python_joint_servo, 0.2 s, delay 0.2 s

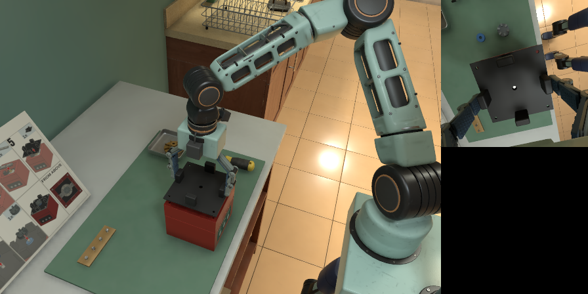R joints 55 47 77 113 -52 65 -46, 464 7 177, 0 0 -100, -100 -1 0, 131. Torso joints 430. Base. Camera 223 575 855, 24 -70 -67, -93 -36 5
arm.servo_j([0.965, 0.818, 1.343, 1.977, -0.901, 1.131, -0.809])
arm.gripper.move(0.131)
torso.move(0.430)
base.move(0.000, 0.000, 0.000)

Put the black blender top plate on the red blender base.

arm.servo_j([0.959, 0.825, 1.327, 1.988, -0.913, 1.114, -0.800])
arm.gripper.move(0.122)
